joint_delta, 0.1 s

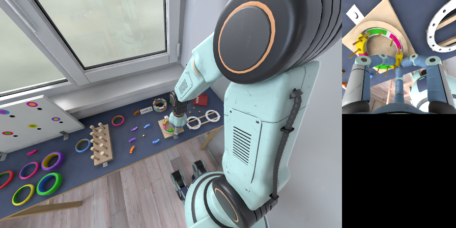R joints -3 13 132 4 28 151, 314 32 29, -5 4 -100, -88 -48 2, 12, tips 0 -16 132, 11 7 131, -10 7 132. Torso joints 183. Base. Camera 43 183 640, 51 -22 -83, -39 -92 0

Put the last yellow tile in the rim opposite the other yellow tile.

R500507501501491499488t500506496i499495498m501495498 B500500500
